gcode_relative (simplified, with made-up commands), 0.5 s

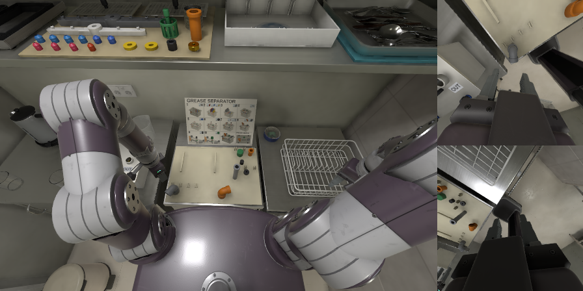R 218 -398 356, 0 0 -100, -70 -71 0, 42. L 313 263 218, 1 1 -100, -73 -69 -1, 48. Base. Camera 12 0 902, 56 2 -83, 3 -100 0

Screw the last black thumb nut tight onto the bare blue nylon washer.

T1 G91 G1 X-0.2 Y1.8 Z0.6
T2 G91 G1 X11.7 Y-38.1 Z6.6 A0.0 B0.0 C2.8 S47.9
